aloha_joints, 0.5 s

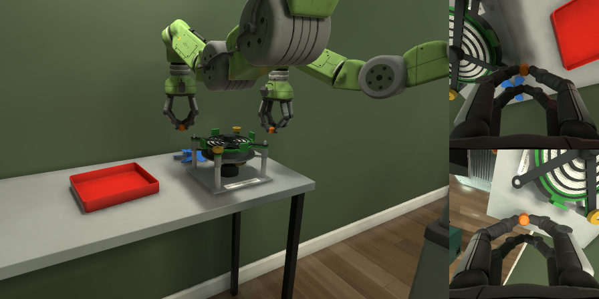R joints -11 -19 73 56 124 143 116, 476 -121 978, 0 0 -100, 95 31 0, 11, tips 18 -14 146, 18 13 146, -18 5 143, -18 -5 143. L joints -6 27 31 51 53 -139 -55, 621 139 991, 0 0 -100, 41 91 0, 11, tips 18 14 146, 18 -14 146, -18 -5 143, -18 5 143. Torso joints 800. Base. Camera -171 515 1205, 78 -53 -32, -56 -83 2
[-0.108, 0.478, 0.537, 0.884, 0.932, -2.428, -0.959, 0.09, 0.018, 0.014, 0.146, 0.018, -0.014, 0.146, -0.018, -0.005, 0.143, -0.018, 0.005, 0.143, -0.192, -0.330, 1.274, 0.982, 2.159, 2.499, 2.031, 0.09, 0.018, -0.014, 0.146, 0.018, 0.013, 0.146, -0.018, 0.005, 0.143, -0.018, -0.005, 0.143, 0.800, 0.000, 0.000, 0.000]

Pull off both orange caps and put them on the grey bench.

[-0.058, 0.494, 0.270, 0.940, 0.719, -2.108, -2.001, 0.00, 0.018, -0.010, 0.133, 0.018, 0.020, 0.127, -0.018, 0.019, 0.128, -0.018, -0.019, 0.128, -0.127, -0.223, 0.990, 0.888, 2.461, 2.031, 1.753, 0.00, 0.018, 0.009, 0.134, 0.018, -0.021, 0.126, -0.018, -0.020, 0.128, -0.018, 0.020, 0.128, 0.799, 0.000, 0.000, 0.000]
